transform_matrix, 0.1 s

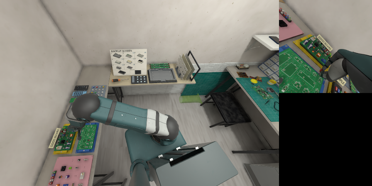R 318 565 881, 8 -3 -100, 32 95 0, 0, tips 15 37 124, 16 57 125, 6 44 68. Base. Camera 5 150 1684, 51 -18 -84, -32 -95 0
matrix: -0.944 0.321 0.084 0.318 0.319 0.947 -0.033 0.565 -0.090 -0.005 -0.996 0.881; gripper: 0.000; thumb: 0.015 0.037 0.124; index: 0.016 0.057 0.125; middle: 0.006 0.044 0.068
base: 0.000 0.000 0.000

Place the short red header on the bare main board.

matrix: -0.944 0.320 0.083 0.320 0.319 0.947 -0.033 0.564 -0.089 -0.004 -0.996 0.868; thumb: 0.015 0.040 0.123; index: 0.016 0.054 0.124
